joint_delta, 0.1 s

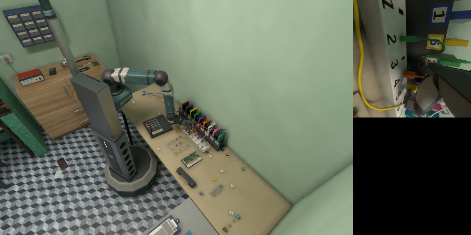R joints 63 80 95 -53 -64, 305 -534 49, -24 -72 -65, 95 -30 -2, 3, tips 19 35 107, 18 60 108, 6 45 62. Torso joints 806. Base. Camera -597 -919 1249, 59 35 -73, 53 -85 1

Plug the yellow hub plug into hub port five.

R501505500488486497t502525482i505477484m500500500 B500500500
